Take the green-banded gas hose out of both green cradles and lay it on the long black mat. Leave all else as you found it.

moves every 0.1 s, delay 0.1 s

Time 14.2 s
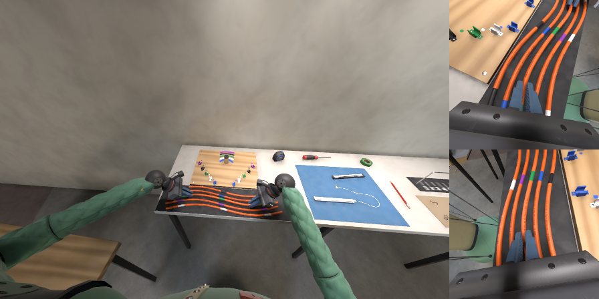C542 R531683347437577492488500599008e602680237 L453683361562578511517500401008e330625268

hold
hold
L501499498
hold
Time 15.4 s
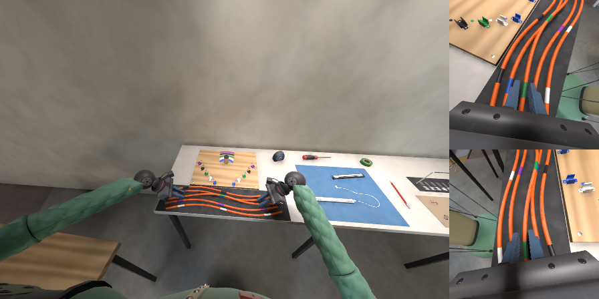C542 R546680349437577492488500599019e618674238 L439680359562578511517500402019e320610261

R533473503e541477512 L469472494
R527477502e525485509 L477476495
R517485501 L485484496
R507493500 L493493498
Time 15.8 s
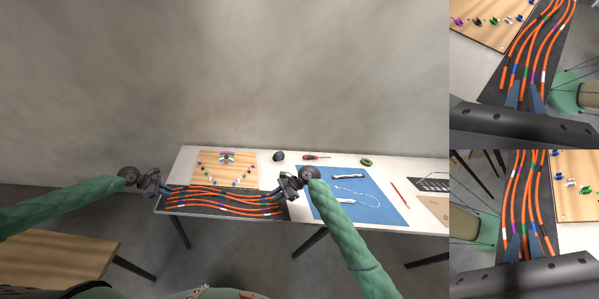C542 R558670351437577492488500599019e630667241 L427670357562578511517500402019e312595258

hold
hold
R501499499 L501498499
hold
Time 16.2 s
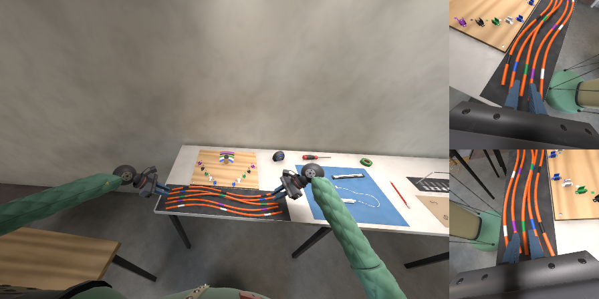C542 R559669351437577492488500599019e631667241 L426670356562577511517500402019e313594258

hold
L501498498
hold
L500498499
hold
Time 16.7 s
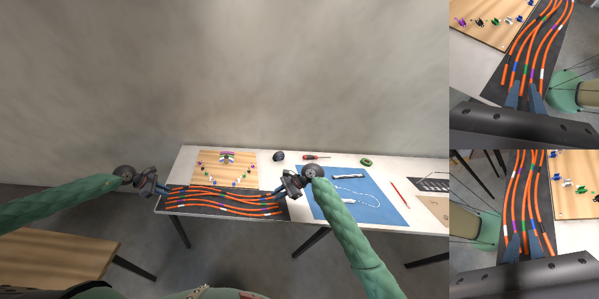C542 R559669351437577492488500599019e631667241 L426669356562578511517500401019e312594258

hold
L512498499500502501497
R501498498 L524498500500505501496
L538498501500508502500
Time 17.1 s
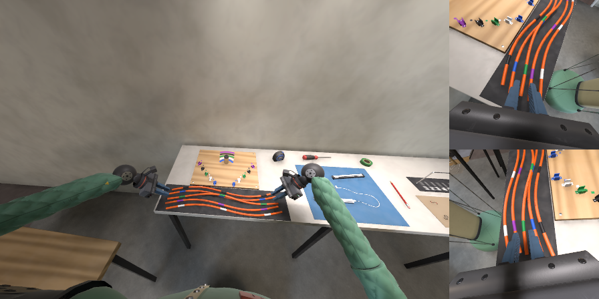C542 R559669351437577492488500599019e631667241 L427669356562578510516500401019e313595258

R501499499 L547499501500510502500
L552498502501511502500
L552498502501511502495
L553498502500511502500
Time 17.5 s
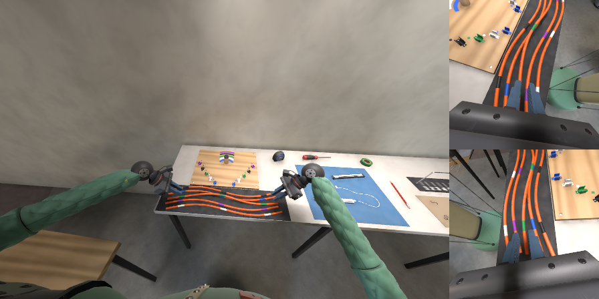C542 R559669351437577492488500599019e631667241 L445669357561579502503500400015e322613268

L551498501500511502500
L551498501500511502500
R500499499 L551499501500511502500
L550500501501509502500
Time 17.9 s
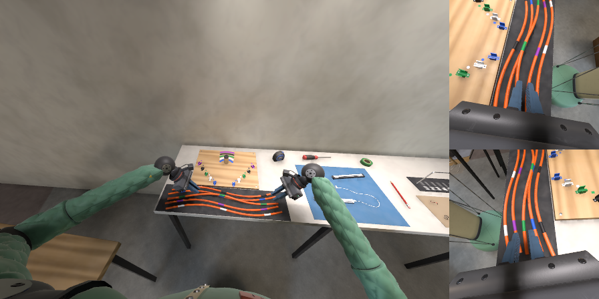C542 R558669350437577492488500599019e630667241 L469669359558581491484500401010e342631286

L547502500501506502503
L545505499500503501500
L542507498
L532506498500500500496
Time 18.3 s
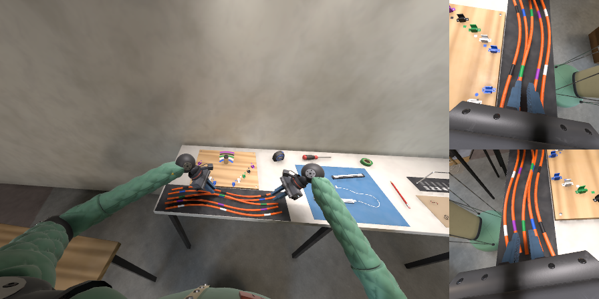C542 R558669350437577492488500599019e630667240 L489671359555582487477500403013e356640296

R500498499 L522503499
L512501499
hold
hold
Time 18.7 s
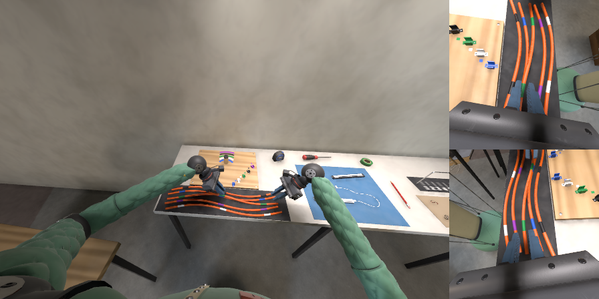C542 R558669350437577492488500599019e630666241 L497673359555582487477500403013e361643299

hold
hold
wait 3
L498500499
hold
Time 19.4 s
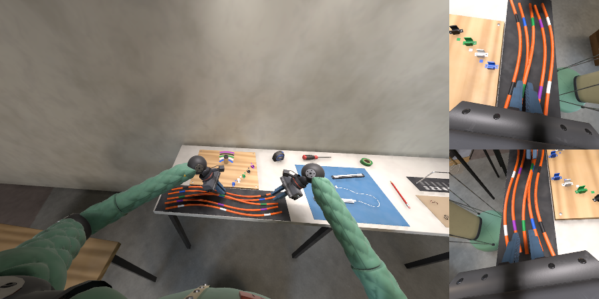C542 R558669350437577492488500599019e630666241 L497673359555582487477500403008e361643299

hold
hold
L500503499
L500507498500501499500
L500508497
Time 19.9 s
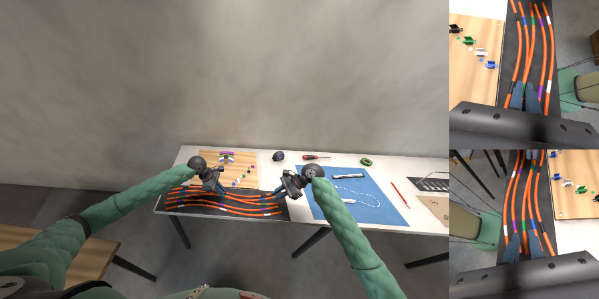C542 R558669350437577492488500599019e630667241 L496674359555582487477500403008e361643298

L499507497
L498507496
L498507495
L499506495
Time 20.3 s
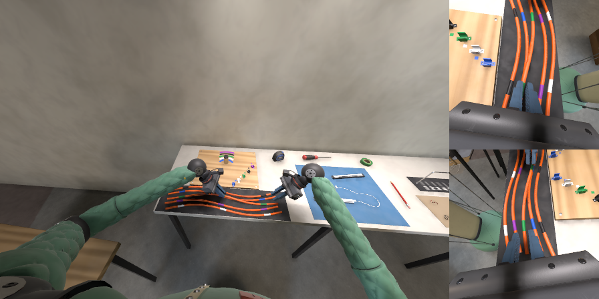C542 R558669350437577492488500599019e630667241 L496678358556582486476500403008e360644297

L499505496
L499504497
hold
L499501497
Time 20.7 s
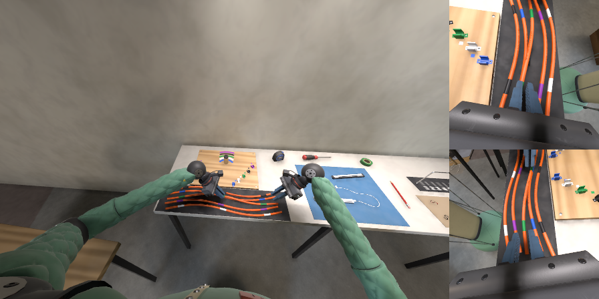C542 R558669350437577492488500599019e630667241 L496679357556582487476501403009e360645296

L498497497
L495488498e499499501
L489479500500500500518
L477472502
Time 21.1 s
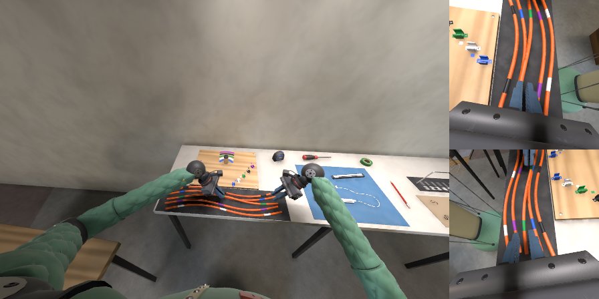C542 R558669350437577492488500599019e630667241 L495678357556582486476500403008e359644295

L466469504
L459471505
L461476504
L470483504
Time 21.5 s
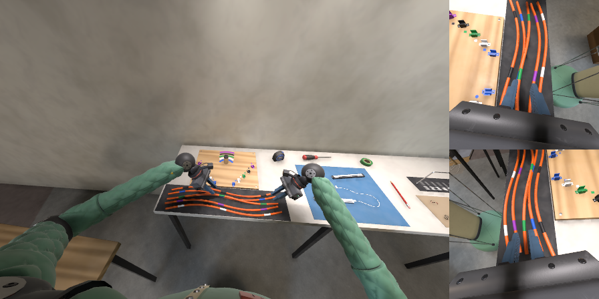C542 R558669350437577492488500599019e630667241 L483666358556582487476501403026e349636293

L481489502
L492495501
L497498499
hold
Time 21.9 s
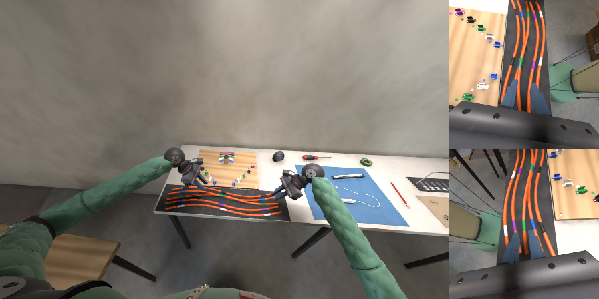C542 R558669350437577492488500599019e630667241 L473662360556582487476501403026e343630291

hold
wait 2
L502499499
hold
hold
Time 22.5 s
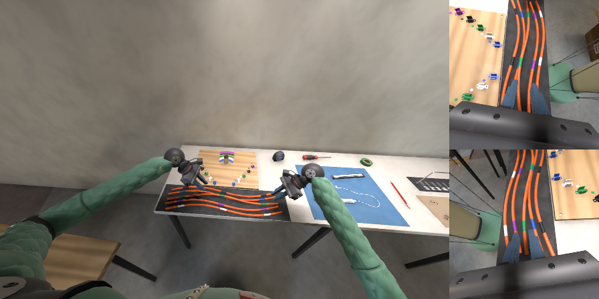C542 R558669350437577492488500599019e630667241 L474662360556582487476500403026e343630291

hold
R499500498498500499500e504497508 L491501498498497501500
R497500498496500498504e510492512 L480504497496495501500
R495500498494499497500e517487518 L467507497493492501500
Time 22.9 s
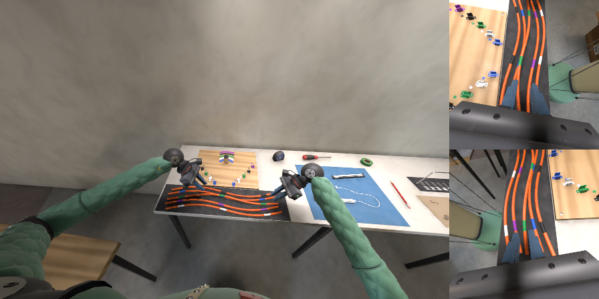C542 R557670350438578490488504599019e632665242 L470663359556582486480497402026e340628289

R494501497492499496506e518484522 L459509496491490501500
R493502497491499496500e513488523 L454511495490489501500
R493502496491499496500e510489522 L455511495490489501500
R493502497491500496500e513486524 L454511496490489501500
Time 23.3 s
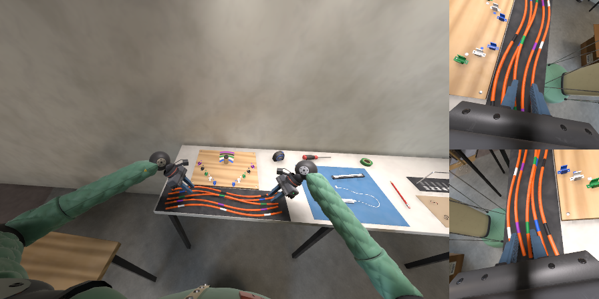C542 R555671349443579479487516598025e639659250 L452667357557580484495483402026e330620278

R494503497491500497500e513484523 L456512496491489501500
R495508497493500498500e505491516 L465515497493492501500
R496512498496500498500 L474517497495495501500
R497514499 L483516499
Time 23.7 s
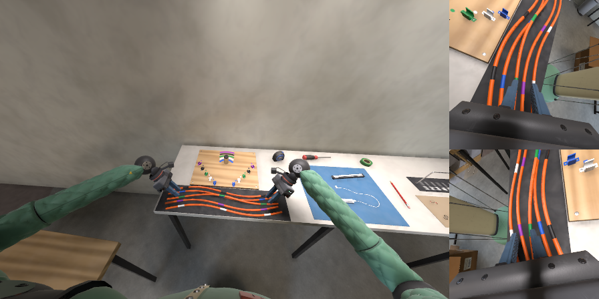C542 R552675348446579471488527596025e643655256 L436674356559579482507473404026e323613271

R498513499 L490512499
R499512499 L496511499
R501511498 L499511498
R501507496 L501507496
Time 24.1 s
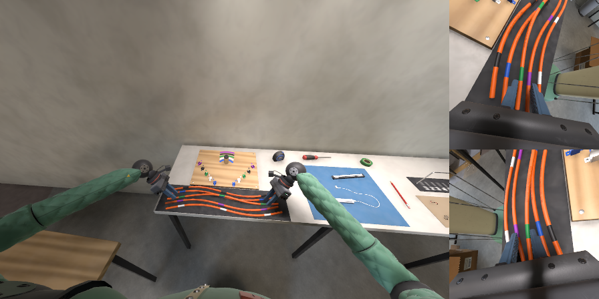C542 R552680348446579471488527595025e642656255 L433680356559579482508472404026e323613269

R500503493 L501502493
R500500492 L500499491
R500499493 L500498490
R501499494 L500498491
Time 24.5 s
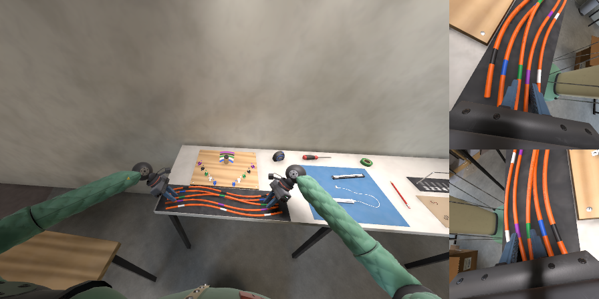C542 R551681346446579471488527596025e642656253 L433681353559579482508472404026e322612267

R501499495 L500499493
hold
R501497499 L500497499
R502492501 L499492501
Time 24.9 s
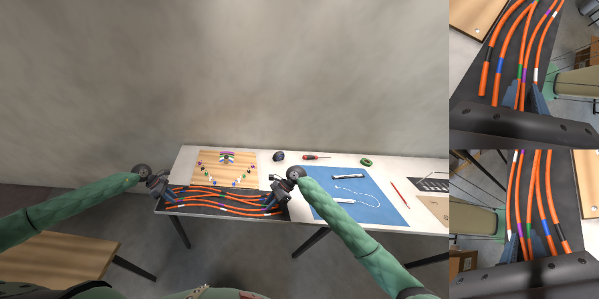C542 R551681345446579471488527596025e643656252 L433681352559579482508472404027e322612267

R505485501 L497485502501500500500
R513475500504499501500 L489475502505500500500
R522468499509499502500 L480467502509500501500
R531466498512500502500 L471465502512500501500
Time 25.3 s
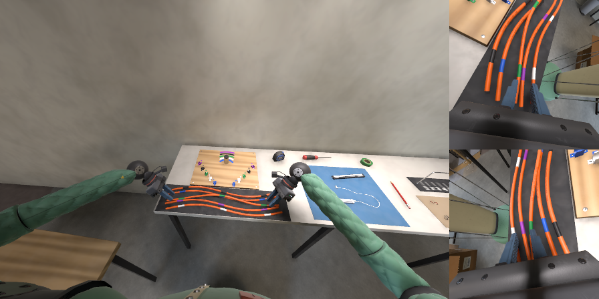C542 R556672345446580475487521597025e648652251 L428672353558580487508479403026e317603264

R535472496512500501500 L468471502512500501500
R528481497509500501500 L474480501509500501500
R518489498505500501500 L483489501505500500500
R509496500502500501500 L492495501503500500500
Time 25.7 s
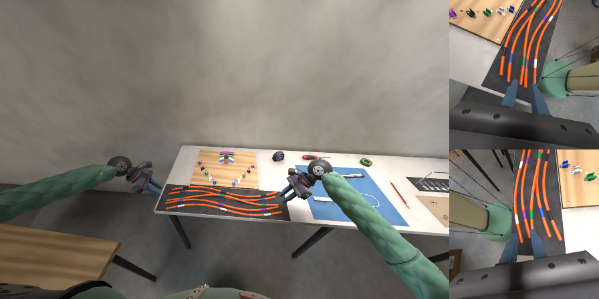C542 R567663345445582486487508599025e655646245 L418663354557582498508492401026e311588260

L497498501501500500500
hold
hold
hold
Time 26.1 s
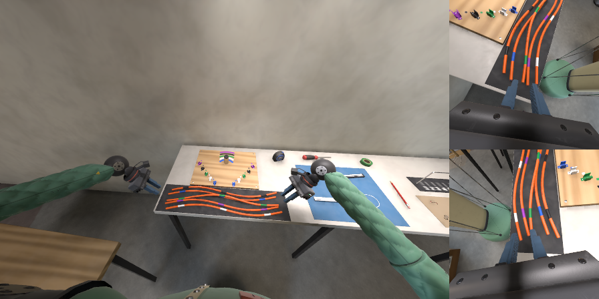C542 R568663345444582487487507599025e657645243 L416663354557582499508493401026e310585258

hold
L501498498
L501498498
hold
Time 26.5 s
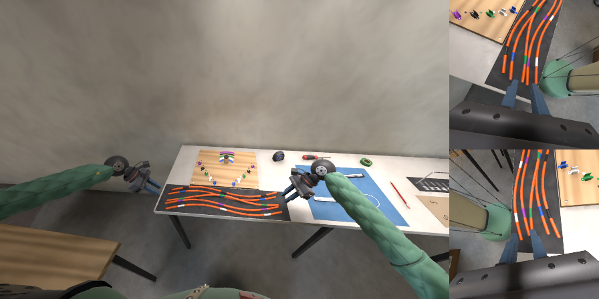C542 R568663345444582487487507599025e657645243 L416663354557582499508493401026e310585259

hold
hold
hold
hold
